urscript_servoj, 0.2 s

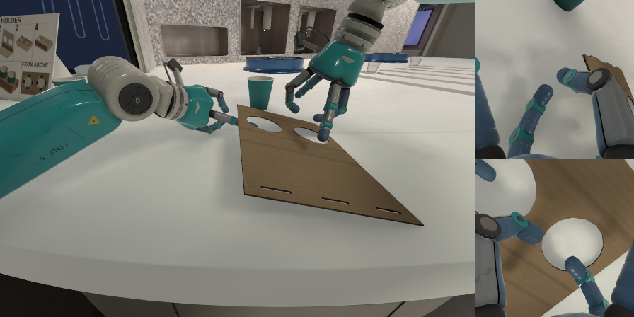R joints 71 47 -63 91 -92 72 -31, 520 -131 1005, 11 34 -93, -3 -94 -35, 32, tips 0 -23 111, 96 0 108, 0 23 111, -96 0 109. L joints 35 20 -35 97 -156 46 10, 585 36 986, 72 -55 -41, 28 -31 91, 11, tips 0 12 123, 95 0 110, 0 -12 123, -95 0 110. Torso joints 509. Base. Head 0 31. Camera 166 0 1125, 85 0 -52, 0 -100 0
servoj([1.2305, 0.8174, -1.0938, 1.5947, -1.6105, 1.2588, -0.5457]) # right
rq_move(189) # right
set_thumb([0.000, -0.023, 0.111]) # right
set_index([0.096, 0.000, 0.108]) # right
set_middle([0.000, 0.023, 0.111]) # right
set_ring([-0.096, 0.000, 0.109]) # right
servoj([0.6138, 0.3450, -0.6034, 1.6851, -2.7262, 0.7978, 0.1790]) # left
rq_move(234) # left
set_thumb([0.000, 0.012, 0.123]) # left
set_index([0.095, 0.000, 0.110]) # left
set_middle([0.000, -0.012, 0.123]) # left
set_ring([-0.095, 0.000, 0.110]) # left
set_torso([0.509])
set_base([0.000, 0.000, 0.0000])
set_head([0.0011, 0.5487])

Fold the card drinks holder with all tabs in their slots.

servoj([1.1000, 1.0013, -1.0353, 1.8442, -1.7413, 1.0691, -0.3611]) # right
rq_move(204) # right
set_thumb([0.000, -0.020, 0.111]) # right
set_index([0.096, 0.000, 0.109]) # right
set_middle([0.000, 0.018, 0.111]) # right
servoj([0.6137, 0.3448, -0.6033, 1.6856, -2.7270, 0.7987, 0.1795]) # left
set_index([0.097, 0.000, 0.108]) # left
set_ring([-0.097, 0.000, 0.108]) # left
set_base([0.000, 0.000, 0.0001])
set_head([-0.0012, 0.5467])
